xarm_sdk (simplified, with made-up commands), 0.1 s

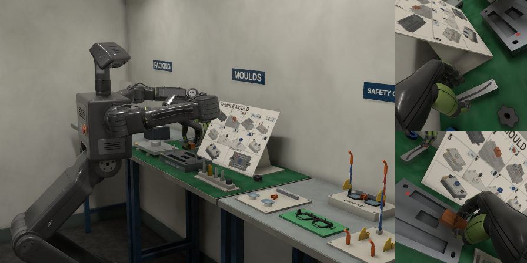R 409 2 109, 0 6 -100, 99 13 1, 21, tips 15 28 125, 21 64 125, 4 64 126, -12 57 122, -28 60 109. L 577 267 79, -2 0 -100, -27 96 0, 40, tips 15 -20 124, 21 -74 125, 4 -75 125, -12 -75 122, -28 -77 109. Base. Camera -385 -1927 600, 38 90 -20, 92 -39 -1
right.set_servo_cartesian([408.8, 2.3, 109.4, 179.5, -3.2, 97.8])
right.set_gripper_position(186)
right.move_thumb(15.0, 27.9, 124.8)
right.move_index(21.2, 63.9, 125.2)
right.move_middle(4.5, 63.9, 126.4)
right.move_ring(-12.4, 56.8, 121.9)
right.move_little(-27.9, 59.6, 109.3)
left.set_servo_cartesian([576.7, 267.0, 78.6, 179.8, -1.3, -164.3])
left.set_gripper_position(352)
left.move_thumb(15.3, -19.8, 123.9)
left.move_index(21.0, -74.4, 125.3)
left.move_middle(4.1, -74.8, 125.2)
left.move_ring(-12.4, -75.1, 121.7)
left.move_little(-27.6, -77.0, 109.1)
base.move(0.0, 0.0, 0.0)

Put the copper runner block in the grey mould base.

right.set_servo_cartesian([406.4, 35.6, 83.3, 179.2, -3.8, 97.8])
right.set_gripper_position(53)
right.move_thumb(16.2, 45.1, 120.2)
right.move_index(20.1, 54.9, 122.4)
right.move_middle(4.7, 56.1, 123.8)
right.move_little(-27.7, 60.3, 109.3)
left.set_servo_cartesian([584.8, 263.1, 59.9, 180.1, -1.0, -169.8])
left.set_gripper_position(359)
left.move_thumb(15.4, -18.9, 124.0)
left.move_index(20.9, -74.9, 125.6)
left.move_middle(4.1, -74.8, 125.4)
left.move_ring(-12.4, -74.9, 121.7)
left.move_little(-27.5, -76.4, 109.6)
base.move(0.0, -0.1, 0.0)
